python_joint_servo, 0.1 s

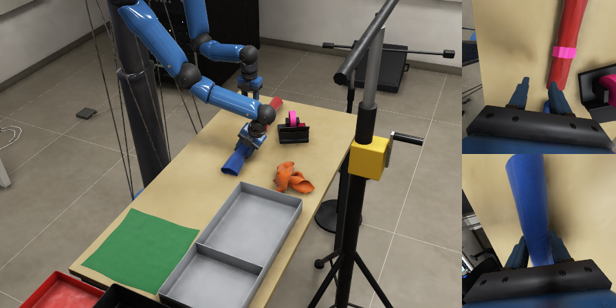R joints -8 29 46 4 -102 98, 475 -144 31, -46 0 -89, 89 0 -46, 43. L joints -21 -1 106 0 -105 -68, 400 90 106, -1 0 -100, 100 0 -1, 40. Torso joints 844. Base. Camera 1190 -1476 1165, -40 69 -60, 89 46 -6
right.servo_j([-0.142, 0.501, 0.805, 0.070, -1.782, 1.710])
right.gripper.move(0.043)
left.servo_j([-0.373, -0.025, 1.853, 0.004, -1.832, -1.194])
left.gripper.move(0.040)
torso.move(0.844)
base.move(0.000, 0.000, 0.000)

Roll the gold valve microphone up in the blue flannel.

right.servo_j([-0.138, 0.624, 0.545, 0.076, -1.733, 1.700])
right.gripper.move(0.058)
left.servo_j([-0.373, -0.026, 1.855, 0.004, -1.833, -1.194])
